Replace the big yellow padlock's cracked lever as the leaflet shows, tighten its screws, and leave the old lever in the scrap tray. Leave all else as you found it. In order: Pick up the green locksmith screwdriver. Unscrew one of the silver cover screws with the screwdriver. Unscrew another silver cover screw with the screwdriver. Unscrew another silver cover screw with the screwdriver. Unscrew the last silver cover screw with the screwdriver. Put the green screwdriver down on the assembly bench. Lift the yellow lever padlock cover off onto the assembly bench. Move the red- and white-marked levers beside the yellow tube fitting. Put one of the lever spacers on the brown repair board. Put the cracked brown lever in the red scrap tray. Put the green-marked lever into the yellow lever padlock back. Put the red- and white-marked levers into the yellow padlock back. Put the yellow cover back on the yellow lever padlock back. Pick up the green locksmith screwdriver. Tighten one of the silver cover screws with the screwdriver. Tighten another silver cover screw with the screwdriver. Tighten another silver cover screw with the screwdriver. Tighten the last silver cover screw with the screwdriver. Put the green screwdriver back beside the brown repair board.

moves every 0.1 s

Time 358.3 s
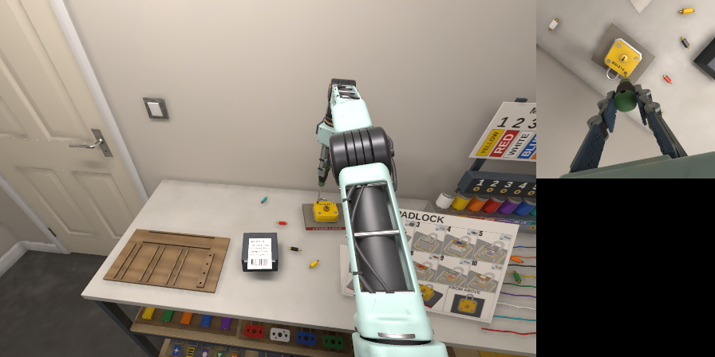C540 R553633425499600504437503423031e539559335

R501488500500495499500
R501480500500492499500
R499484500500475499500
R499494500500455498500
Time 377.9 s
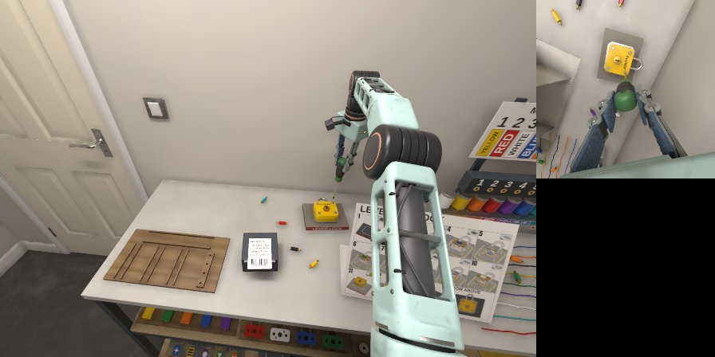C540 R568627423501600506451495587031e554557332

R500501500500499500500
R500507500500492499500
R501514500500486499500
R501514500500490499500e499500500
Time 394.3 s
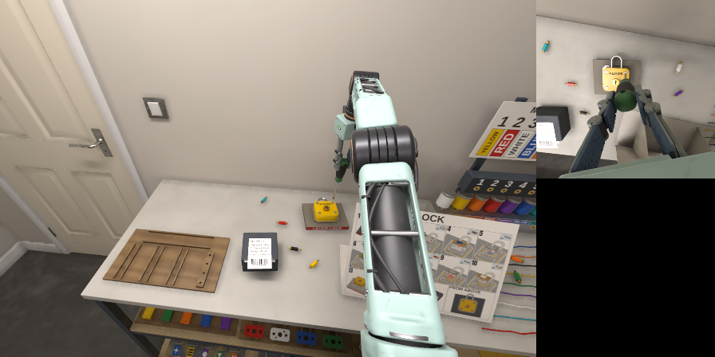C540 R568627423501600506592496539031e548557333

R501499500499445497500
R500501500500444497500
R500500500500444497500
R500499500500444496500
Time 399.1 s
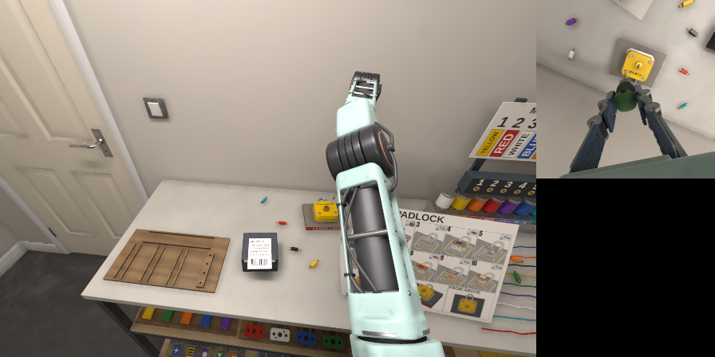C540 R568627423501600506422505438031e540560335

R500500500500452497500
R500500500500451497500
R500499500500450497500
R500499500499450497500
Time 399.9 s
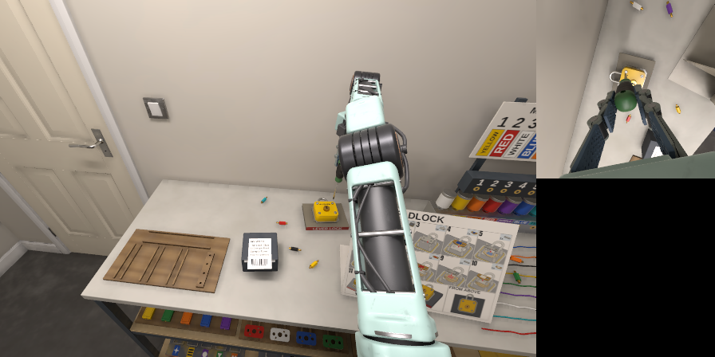C540 R568627423501600506556504417031e544558334

R500501500500450497500
R500500500500450497500
R500499500500450496500e500499500
R500499500500450496500
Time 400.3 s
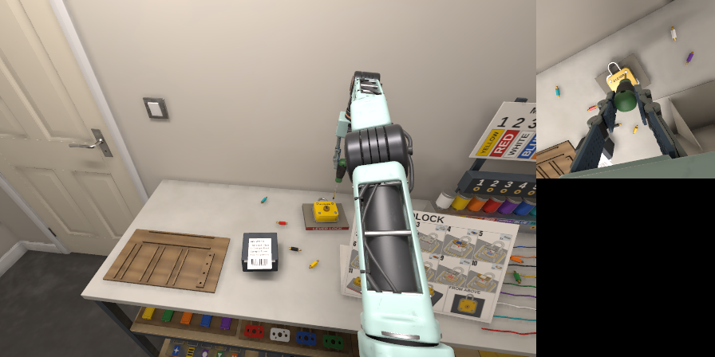C540 R568627423501600506595501470031e545558334

R499500500499450497500
R500500500499454497500
R501500500500471498500
hold
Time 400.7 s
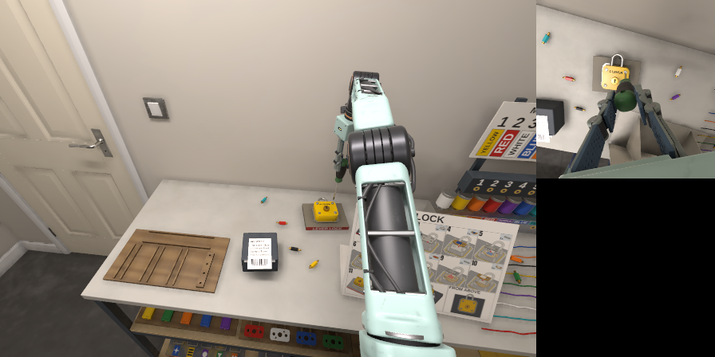C540 R568627423501600505592497540031e546558334

hold
R500499500500500500500
hold
R500501500500498500500
R500508501500492499500
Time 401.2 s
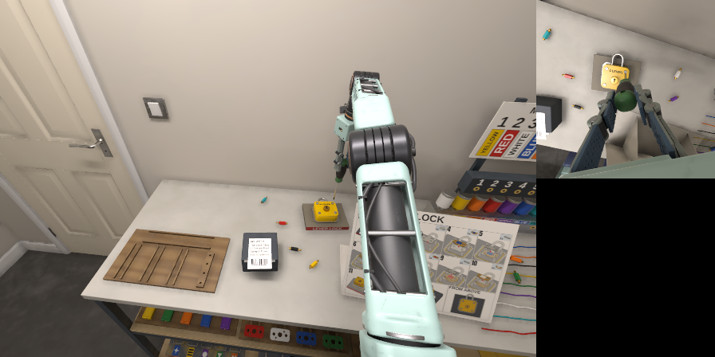C540 R568627423501600506591497542031e547558334

R500515501500486499500
R500515501500490500500
R500510500500500500500
R500504499500520501500
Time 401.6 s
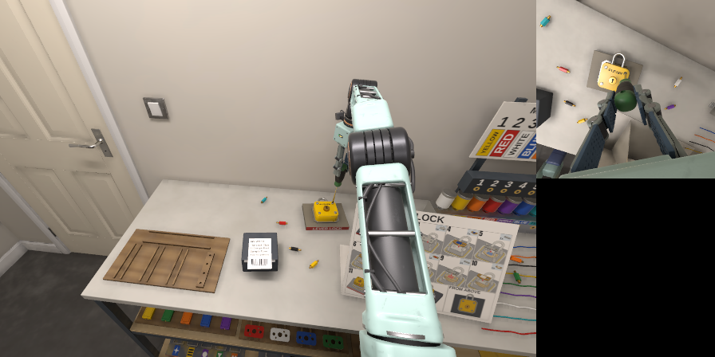C540 R568632423501600506584496553031e547559334

R500502500500539502500
R500501500500548503500
R500501500500549503500
R500501500501550503500
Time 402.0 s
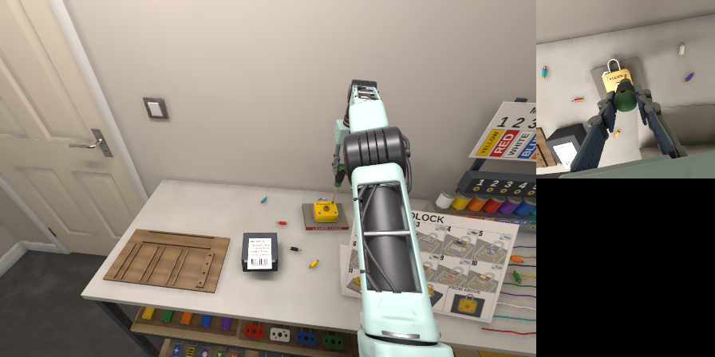C540 R568633423501600506599499489031e545559335

R500501500501549503500
R500501500500549503500e493503502
R500501501500549503500
R500501500500549503500
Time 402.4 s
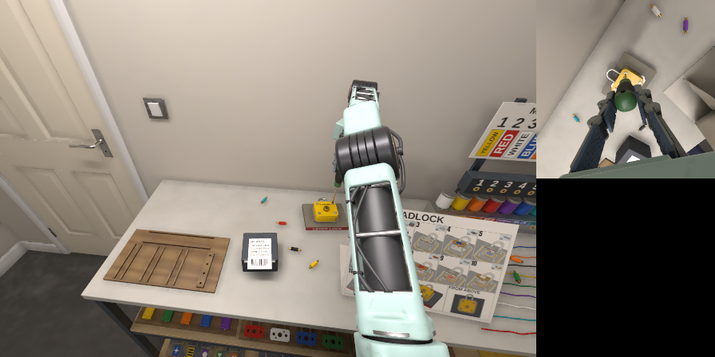C540 R568633423501600506572503431031e543560335

R500501500501545503500
R500501500500528502500
R500501501500510500500
R500501501
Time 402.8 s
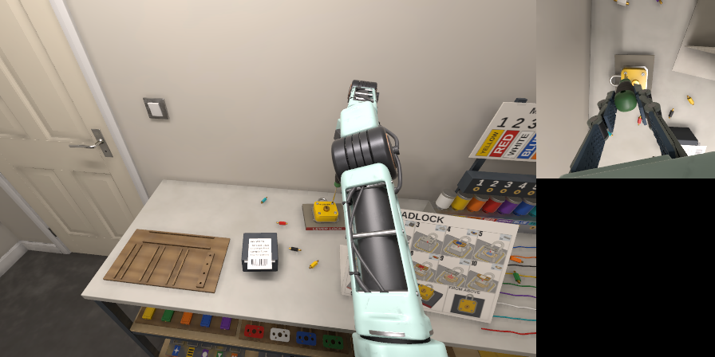C540 R568633423501600506527505404031e542560335

hold
R500501501500501500500
R500501500500508501500
R500502500501516501500
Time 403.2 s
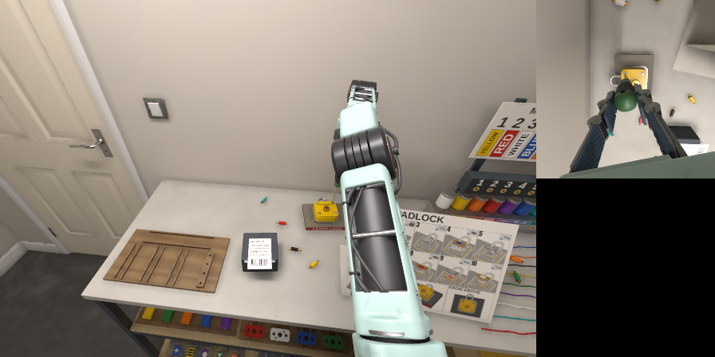C540 R568633423501600506523505403031e542560335

R500502500501526502500
R500502501500534502500
R500502501500538503500
R500502501500540503500
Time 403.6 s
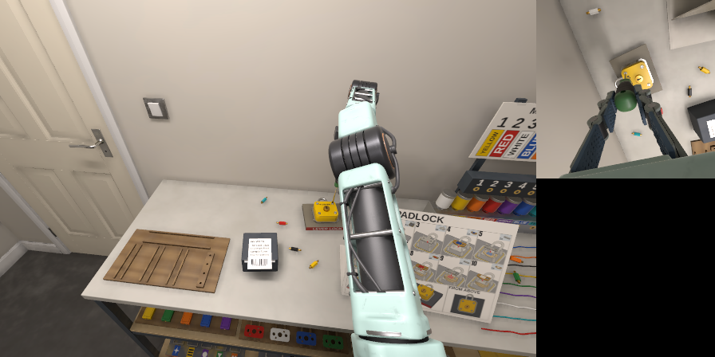C540 R568633423501600506477506403031e541560335

R500502501500540502500
R500502501500537502500
R500502500501524501500
hold
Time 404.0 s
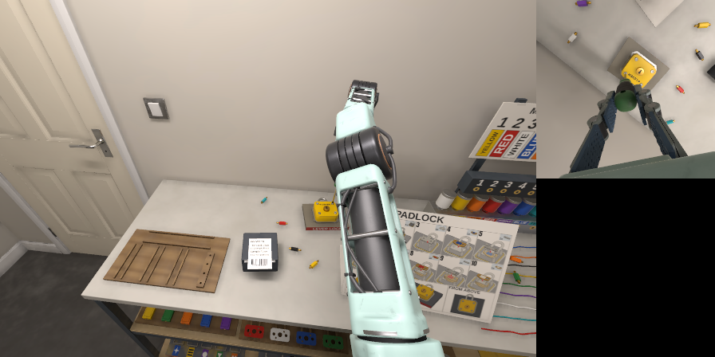C540 R568633423501600506437505423031e540561336

hold
hold
R501501501500497500500
R500500501500493500500
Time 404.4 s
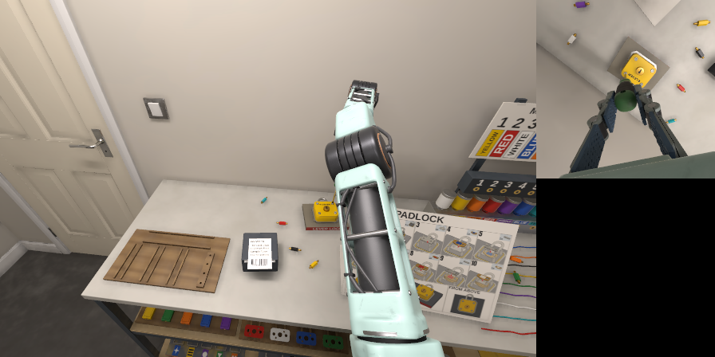C540 R568633423501600506436505423031e540561336

R500498501500491499500
R500494500500490499500
R500484500501493500500
R501478499501495500500
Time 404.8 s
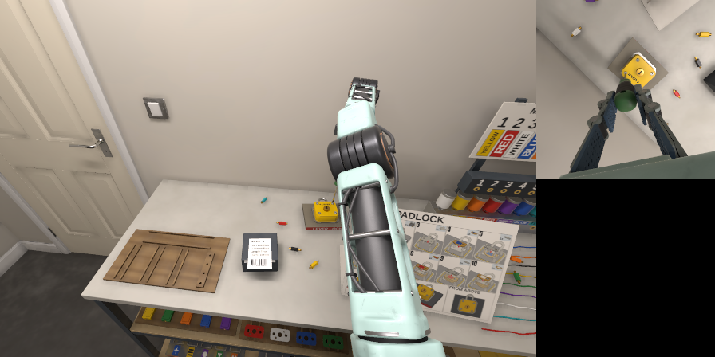C540 R568631423501600506445505416031e541560335

R501485493499490500500
R500495487497484500500e495492496
R500500485497481499500
R501499484497481499500
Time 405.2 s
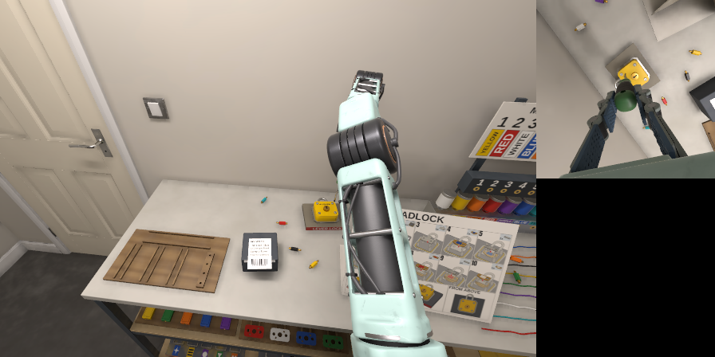C540 R568626419500600504464504407031e539555333

R501499484497481500500
R501500485497479500500
R501500491498468500500
R500500497499457500500
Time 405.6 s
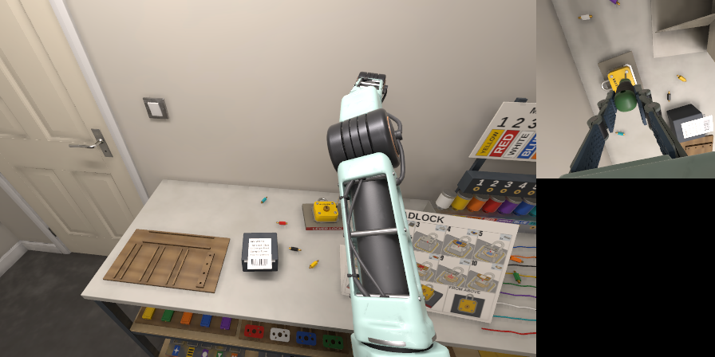C540 R569626413500600500501500400031e538551331

R501500500500453500500
R500500500501451500500
R500499500501451500500
R500499499500451499500
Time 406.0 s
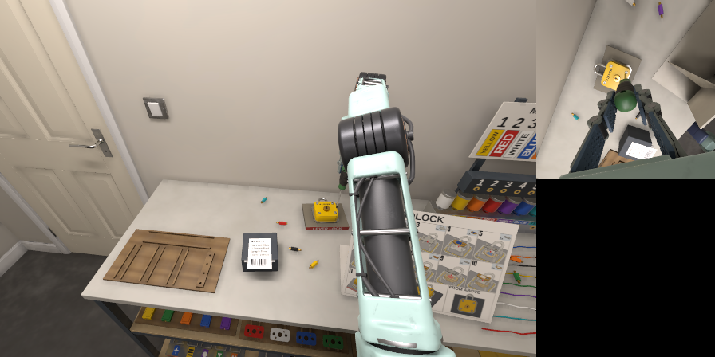C540 R569626413499600500568500426031e541549330

R500500500500451499500
R500500500500451500500
R500500500500451500500e504500499
R501499500500450500500
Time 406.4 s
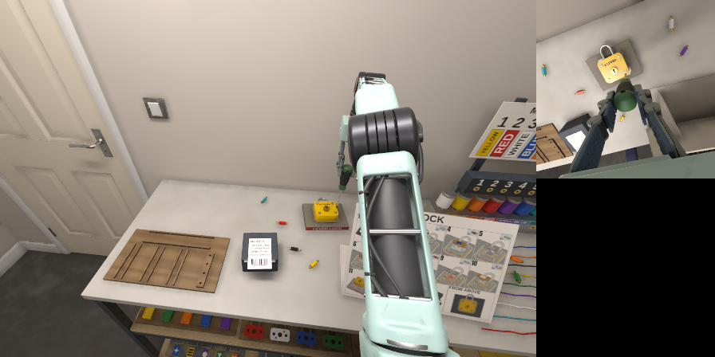C540 R569626413500600500598500482031e544549329

R500500500500451500500
R500500500500451500500
R500500500501451500500
R499499500501451500500
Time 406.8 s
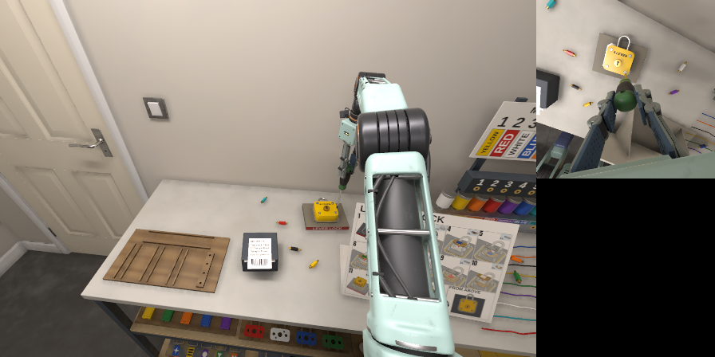C540 R569626413500600500579500562031e547548328

R500499499500451500500
R500500500500454500500
R500500500500472500500
R500499500500490500500
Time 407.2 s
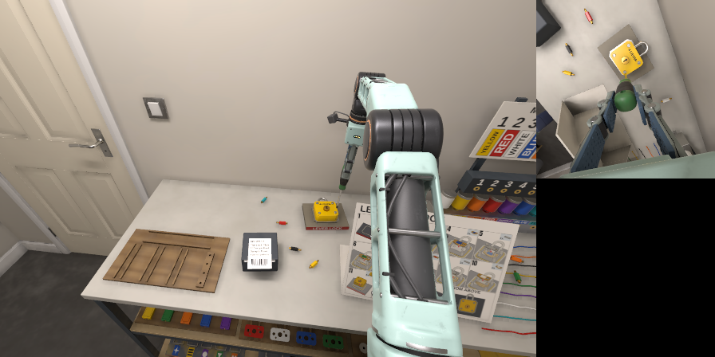C540 R569626413500600500529500596031e549547328

hold
hold
R500500500500481500500
R500500500501461500500
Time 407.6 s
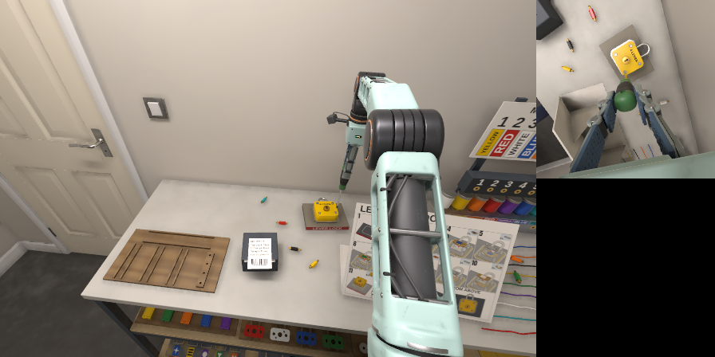C540 R569626413500600500517500599031e550547328

R500500500501454500500
R500500499500453500500e503499499
R499500500500454500500
R499501500501456500500
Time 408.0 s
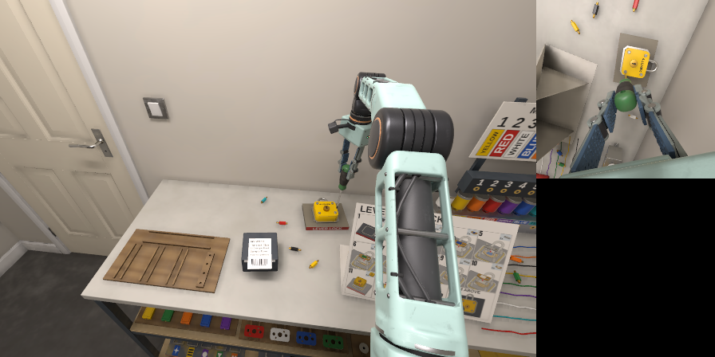C540 R569626413500600500449500586031e552547327

R500508499501465500500
R499516499500477500500
R499516499500489500500
R500511500500500500500
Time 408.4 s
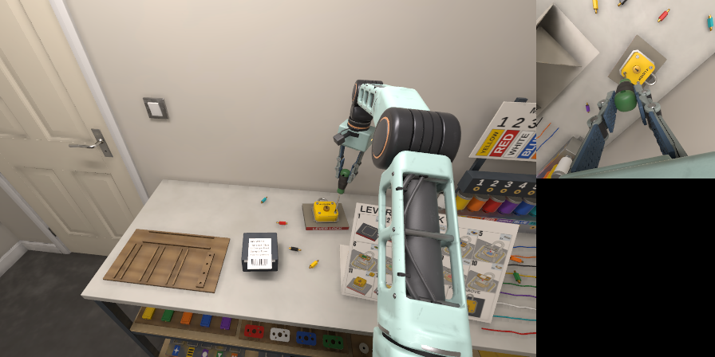C540 R569631413500600500421500561031e554547327

R501505500500522500500
R500504500500543500500
R500504500500552500500
R500503500499554500500
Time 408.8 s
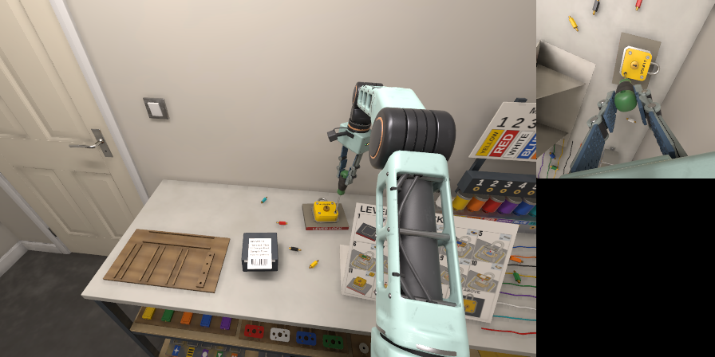C540 R569632413500600501462499592031e552547327

R500503501499554500500
R499503501499555500500
R499503500499555500500
R500503500500555500500
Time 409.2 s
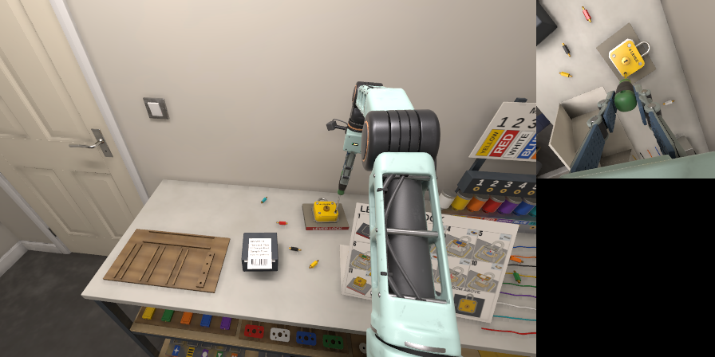C540 R569632413500600500541500591031e548548329

R500503500500554500500e488502504
R499503501499554500500
R499503501499554500500
R499503500500554500500
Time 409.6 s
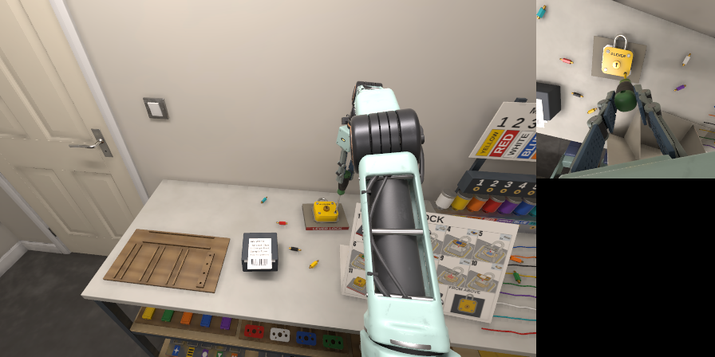C540 R569632413500600499594500533031e544549330

R500503500500554500500
R500503501500554500500
R500503501499555500500
R499503501500555500500
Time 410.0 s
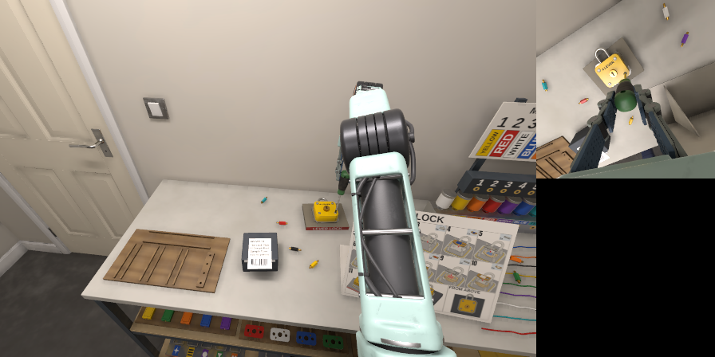C540 R569632413500600499590500456031e541550331

R499503500500555500500
R500503500500554500500
R500503501500554500500e490505503
R500503501500554500500
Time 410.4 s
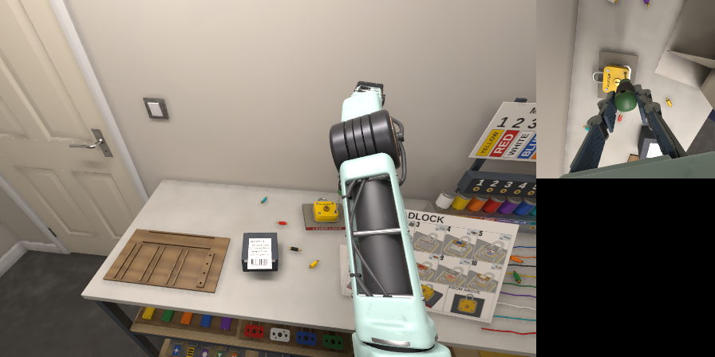C540 R569632413499600500529500404031e538552331

R499503501500554500500
R500503501500554500500
R500503501500554500500
R499503501500554500500
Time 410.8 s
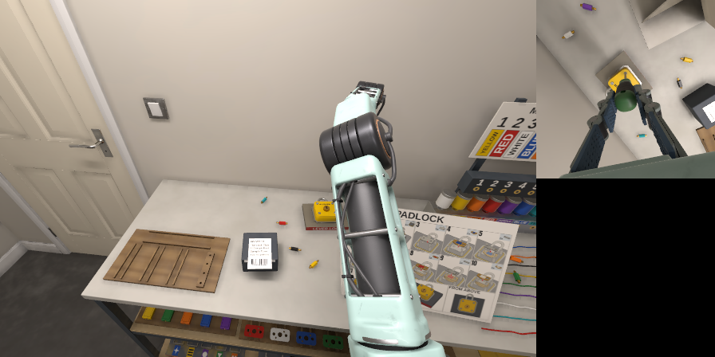C540 R569632413499600500452499413031e535553332

R499503501500555500500
R500503501500550500500e490506502
R500501501500527500500
R499499501500504499500
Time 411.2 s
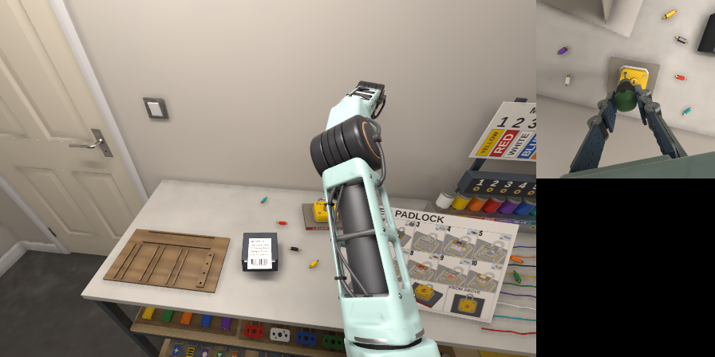C540 R569632413499600500409499459031e533555333

R499490501500496499500
R500481500501493500500
R500484500501475500500
R500494500500455500500
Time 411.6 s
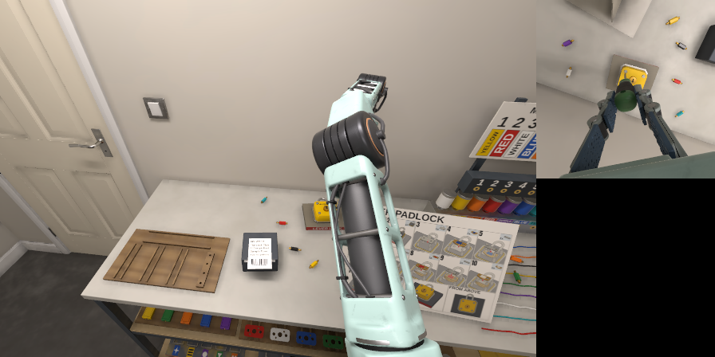C540 R569627413500600501419500442031e534553332

R500500500500447499500
R500500500500445500500
R500499499500445500500
R501499500500445500500
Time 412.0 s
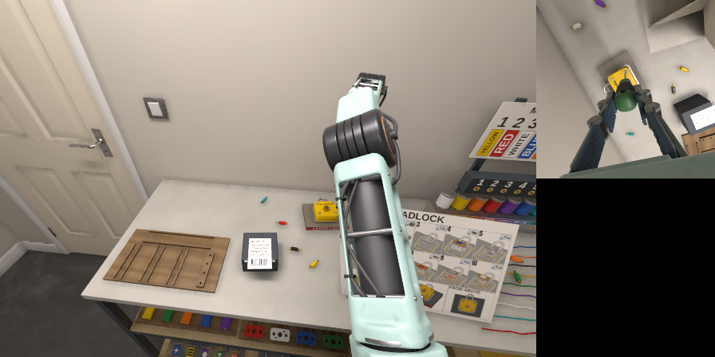C540 R569627413500600500486500401031e537551331

R500500500500445500500
R500500500501445500500e504497499
R500500500501444500500
R499500500500444500500
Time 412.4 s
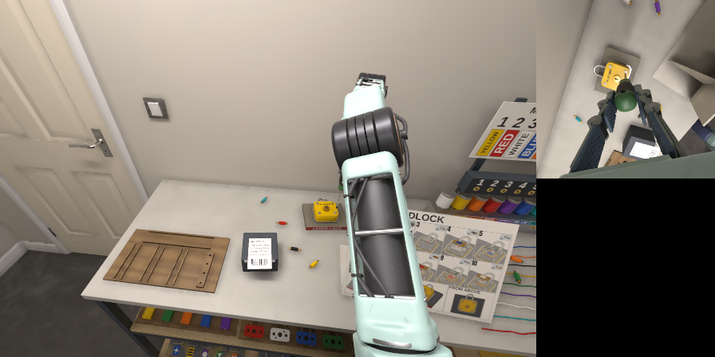C540 R569627413500600500565500424031e539549330

R500499500500445499500
R501499500500445500500
R500499499500445500500
R500501500500445500500
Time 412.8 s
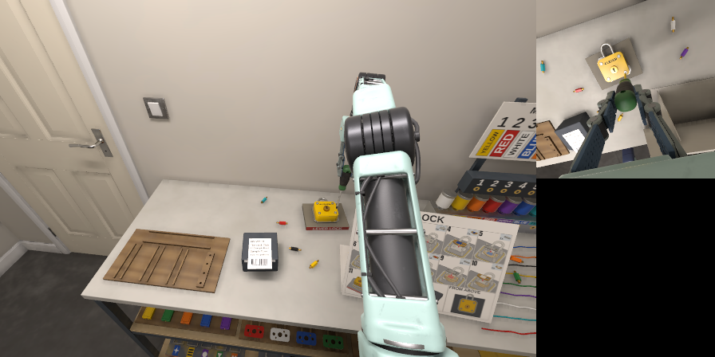C540 R569626413500600499600500497031e543548329

R499500500501445500500
R500500500501445500500
R500499499500445500500e504498498
R500500500500444500500
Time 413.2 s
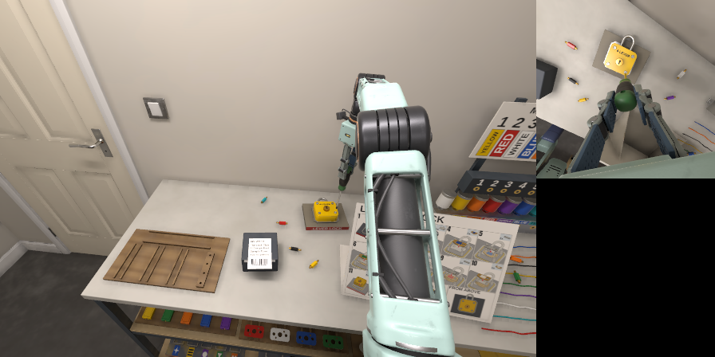C540 R569627413500600500570500572031e546547328

R499500500500444500500
R500499500501444499500
R501499500501445500500
R500500500500449500500
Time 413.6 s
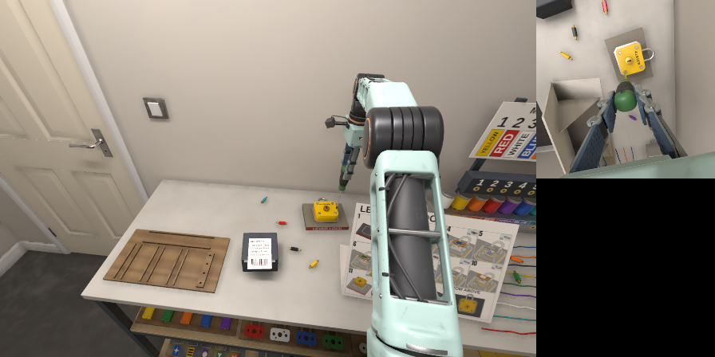C540 R569626413500600500492500600031e549546327

R500500500500469500500
R500500500500489500500
hold
hold
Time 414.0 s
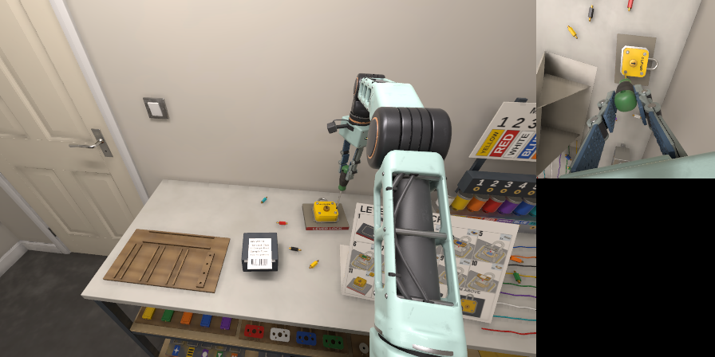C540 R569627413500600500465500594031e551546327

R499508500500493500500
R499515501500488500500
R500515501500491500500
R500510500500500500500
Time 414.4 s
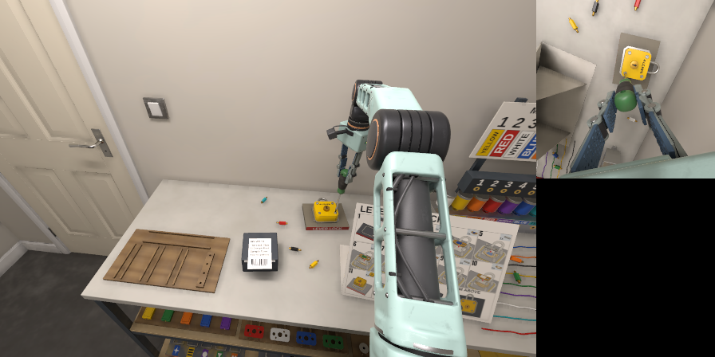C540 R569631413500600500454500589031e551548328

R500505499500522500500
R500503499500543500500
R500503500500553500500
R499503500499555500500e488504504
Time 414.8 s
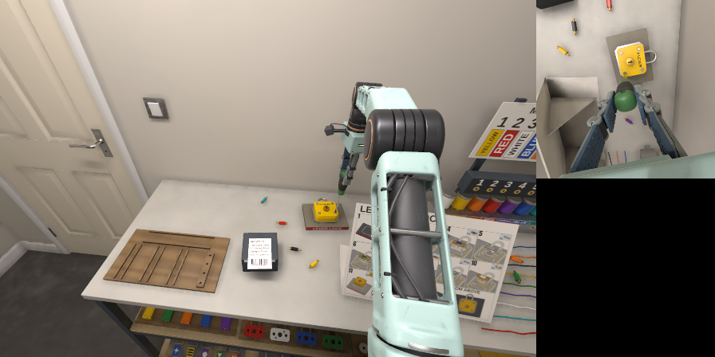C540 R569632413500600500505499600031e549547328

R499503501499554500500
R499503501499555500500
R499503500500554500500
R500503500500555500500
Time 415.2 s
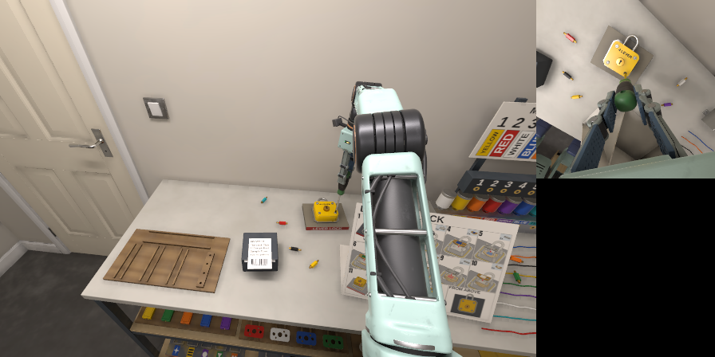C540 R569632413501600500575500566031e545549329

R500503500500555500500
R500503501500555501500
R499503501500555500500
R499503501500555500500e489504503
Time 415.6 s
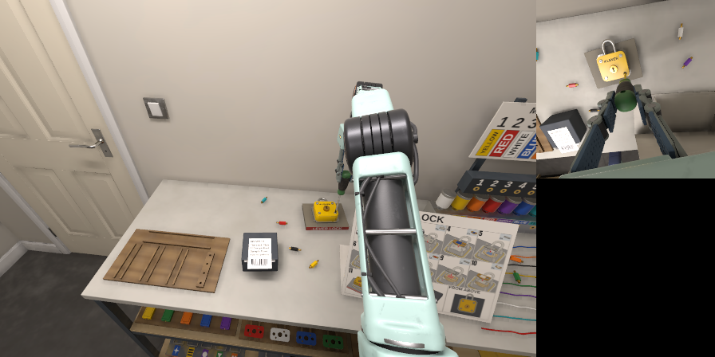C540 R569632413500600499600500490031e542550330

R499503501500555500500
R500503501500555500500
R500503501500555500500
R500502501501555500500
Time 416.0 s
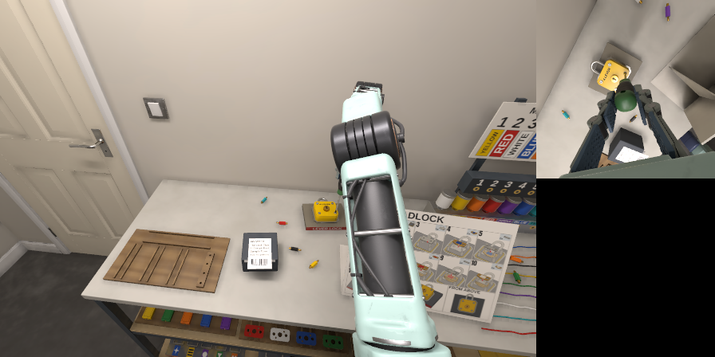C540 R569632413500600499561499421031e539552332

R499502501501555500500
R499502501500554500500
R500502501500554500500e490505502
R500502501500555500500
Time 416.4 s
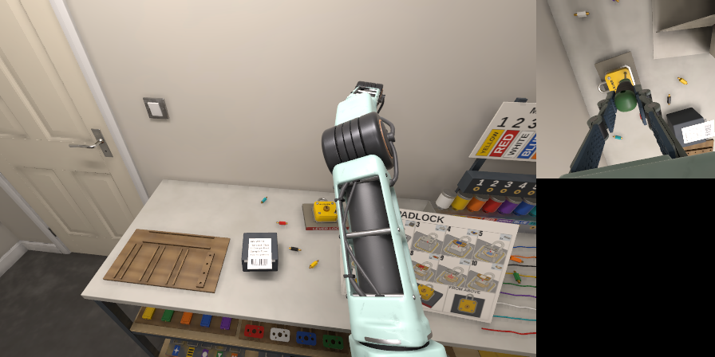C540 R569632413499600499485499401031e536553332

R500502501500555500500
R500502501500550500500
R500501501501528499500
R499498501501505499500
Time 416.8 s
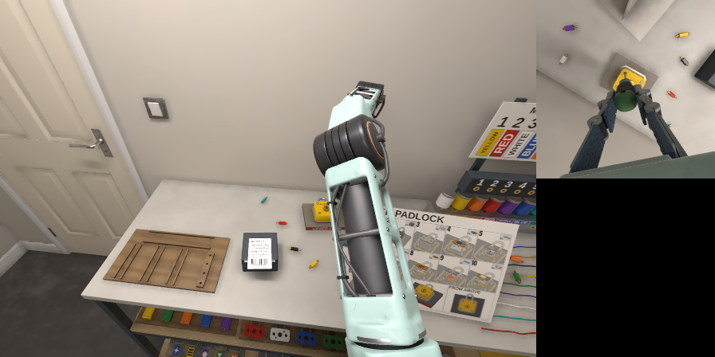C540 R569632413499600500428499430031e534554333

R500489501501496499500
R501480501501492500500
R500484499500475500500
R500495499500456500500
